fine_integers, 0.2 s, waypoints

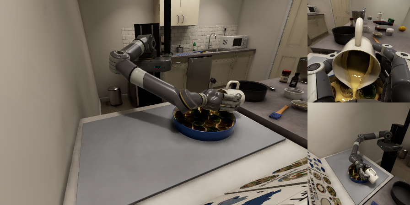R 474 464 120, -51 84 -18, 85 52 -2, 85, tips 0 -56 176, 30 43 178, 0 52 178, -30 44 178. Base. Camera 1183 153 435, -90 -9 -43, -8 100 -4
47383,46377,11971,-8961,-15687,-7294,8512,0,-5604,17591,3034,4320,17802,0,5238,17810,-3034,4448,17801,0,0,0

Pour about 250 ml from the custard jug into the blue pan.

47458,46384,12055,-8915,-15618,-7323,7058,0,-2516,17094,3034,2810,17528,0,3217,17602,-3034,2834,17604,5,0,2
